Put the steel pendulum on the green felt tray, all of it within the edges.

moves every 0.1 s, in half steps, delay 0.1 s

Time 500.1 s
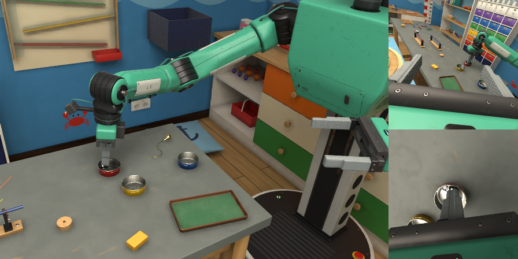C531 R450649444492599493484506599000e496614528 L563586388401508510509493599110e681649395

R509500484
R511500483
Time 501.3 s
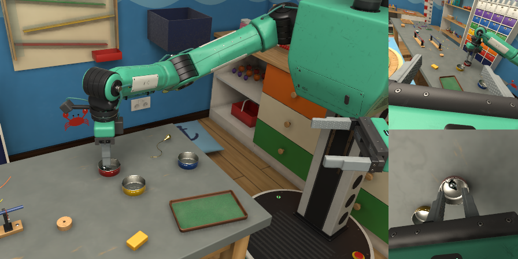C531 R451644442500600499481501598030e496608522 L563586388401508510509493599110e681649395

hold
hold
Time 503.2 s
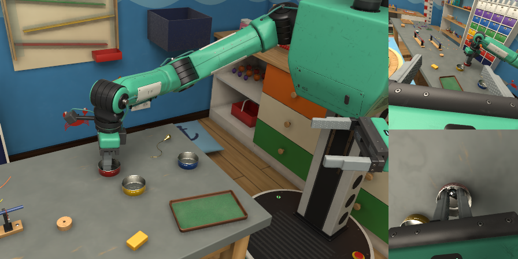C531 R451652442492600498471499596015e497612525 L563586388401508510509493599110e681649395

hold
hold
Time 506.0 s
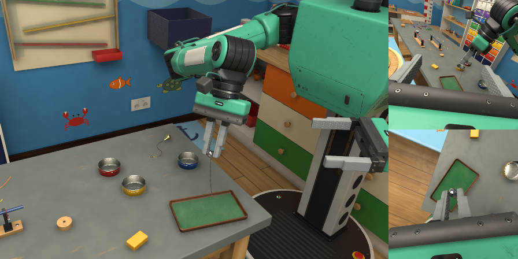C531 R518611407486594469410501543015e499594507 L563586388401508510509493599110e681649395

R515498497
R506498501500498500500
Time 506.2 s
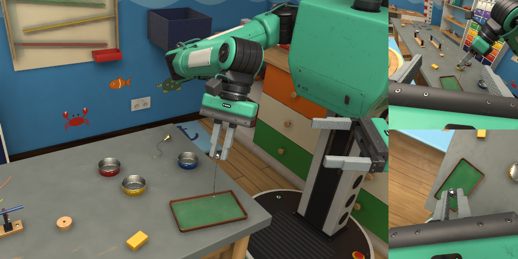C531 R521612406487594469409501541015e500594505 L563586388401508510509493599110e681649395

hold
hold
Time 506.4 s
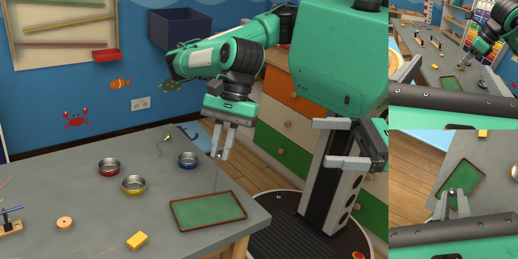C531 R521612406487594469408501540015e500594505 L563586388401508510509493599110e681649395

hold
R495528502504500497500
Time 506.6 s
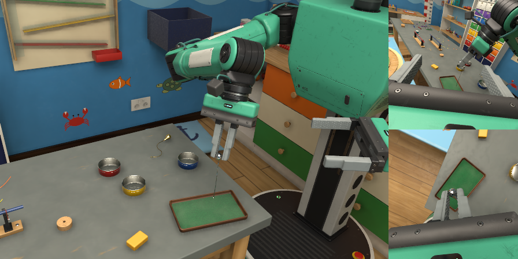C531 R521612406487594469408501540015e500594505 L563586388401508510509493599110e681649395

R489560499509500496500
R486582497514500496500
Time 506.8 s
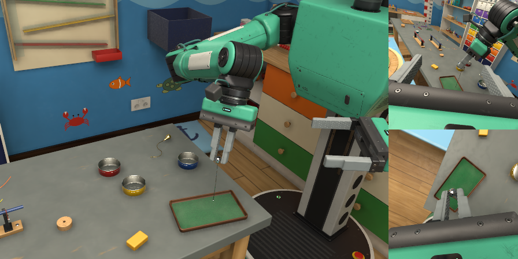C531 R520616406488595471409501540015e500595505 L563586388401508510509493599110e681649395

R487586495515500494500
R488588498515500494500
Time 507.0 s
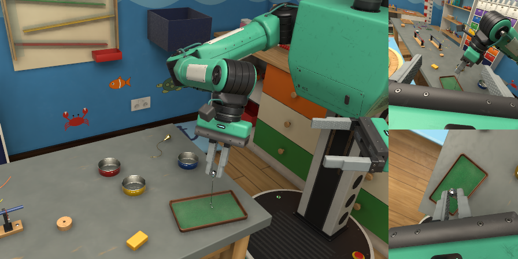C531 R519625405490597476408500540015e501598504 L563586388401508509509493599110e681649395

R486586497515500494500e521536491
R488582498512500495500
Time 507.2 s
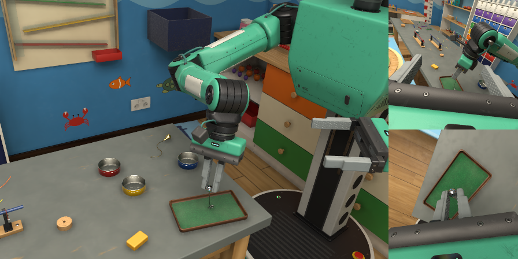C531 R517635405492598482408500540015e503601504 L563586388401508510509493599110e681649395

R489576499512500495500
R491554500
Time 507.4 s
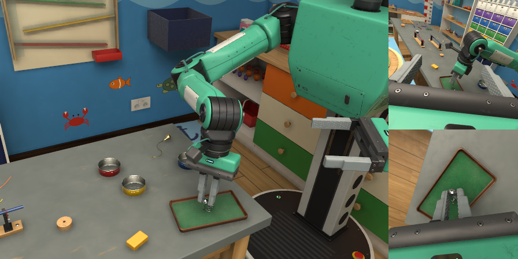C531 R516644404494599486408500540015e505605502 L563586388401508509509493599110e681649395

R497532501
R501512503500500500500
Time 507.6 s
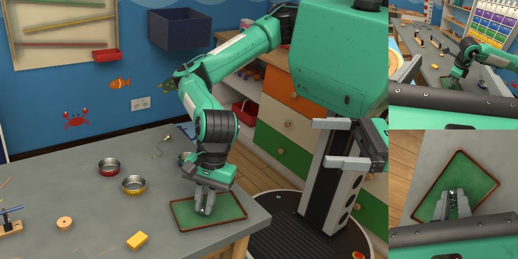C531 R515649404495599489408500540015e506607502 L563586388401508509509493599110e681649395

R501502503
hold
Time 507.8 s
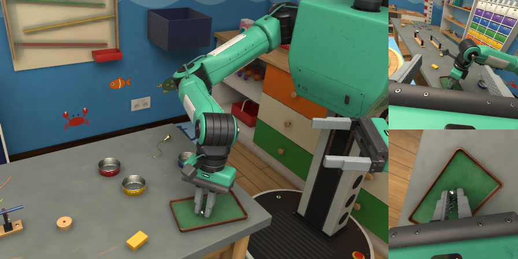C531 R515651404495599489408500540015e507608502 L563586388401508510509493599110e681649395

hold
R501498503500500500516
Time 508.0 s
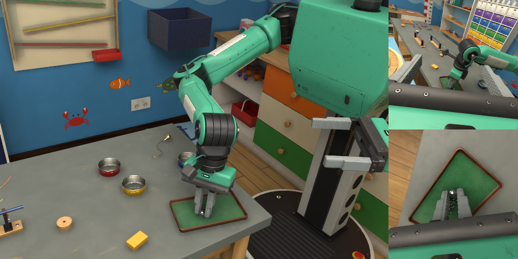C531 R515651404495599489408500540015e507608502 L563586388401508510509493599110e681649395

hold
hold
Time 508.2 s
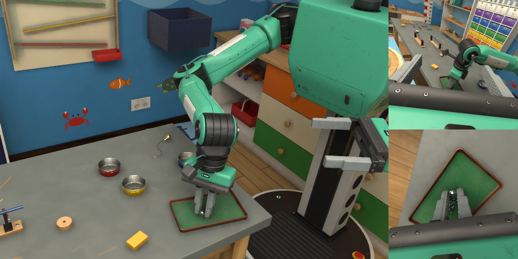C531 R515651404495599489408500540025e507608502 L563586388401508510509493599110e681649395

hold
R501494503
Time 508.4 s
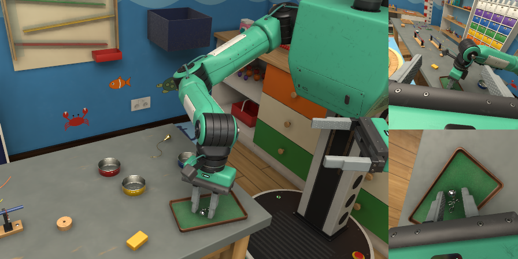C531 R515651404495599489408500540031e507608502 L563586388401508510509493599110e681649395

R502472505497500501500
R502448508492500502500
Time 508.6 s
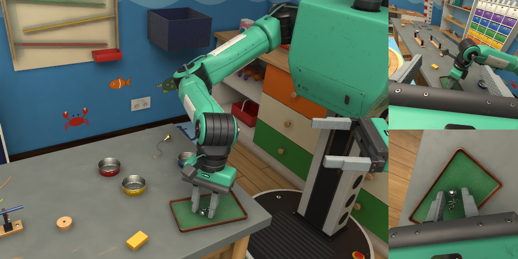C531 R516650404495599489408500540031e507608502 L563586388401508510509493599110e681649395

R504432509483500507500
R503428511475500512509
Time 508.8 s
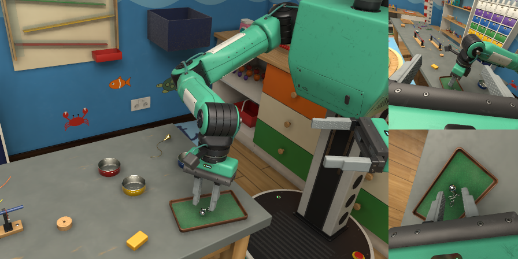C531 R516644404494599485408500540031e505606503 L563586388401508510509493599110e681649395

R502436508478500511500
R501454507485500508500
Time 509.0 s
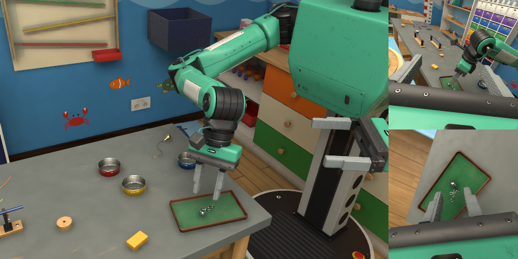C531 R516636405489596476408500540040e502605506 L563586388401508510509493599110e681649395

R503476504491500504500
hold
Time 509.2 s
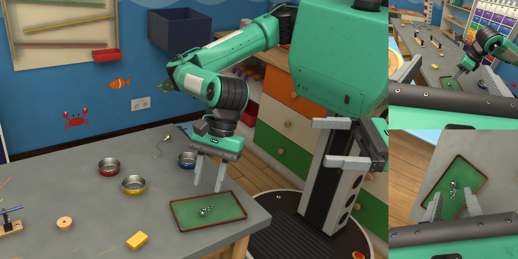C531 R516632406487595471408499540040e501603508 L563586388401508510509493599110e681649395

hold
R501498503
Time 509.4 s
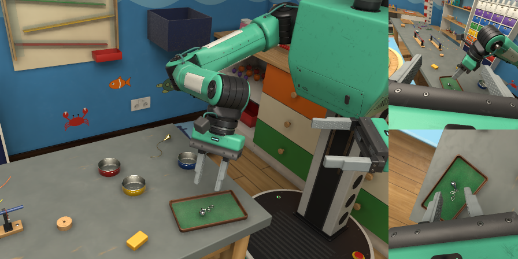C531 R516632406486595470408499540040e500603509 L563586388401508510509493599110e681649395

hold
hold
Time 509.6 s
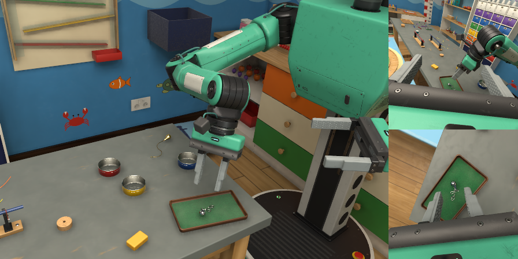C531 R516632406486595470408499540040e500603509 L563586388401508510509493599110e681649395

hold
hold
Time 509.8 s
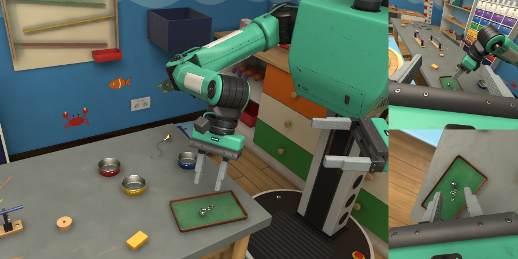C531 R516632406486595471408499540040e500603509 L563586388401508510509493599110e681649395

hold
hold
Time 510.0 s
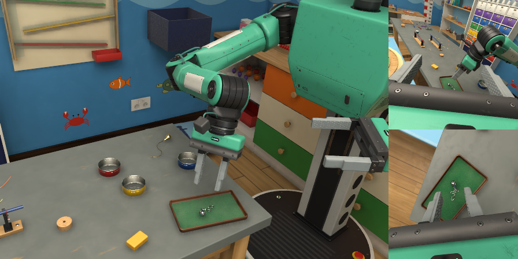C531 R516632406486595471408499540040e500603509 L563586388401508510509493599110e681649395

done
